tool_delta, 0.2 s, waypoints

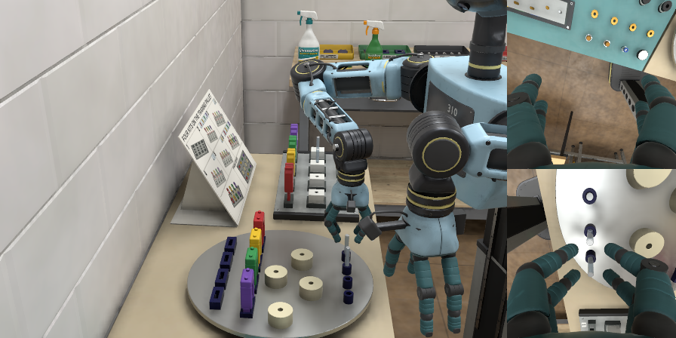R 205 725 1222, 0 100 1, -99 0 11, 29, tips 19 -23 131, 19 23 131, -19 23 131, -19 -22 131. L 219 506 689, 0 100 0, -16 0 99, 112, tips 19 66 131, 19 -66 131, -19 -66 131, -19 66 131. Base. Camera 843, -1 42 91, 100 2 0

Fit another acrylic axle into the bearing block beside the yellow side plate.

R502498507500501500490t500505500i500494500m500495500r500505500 L500501500500500500500 B500500500
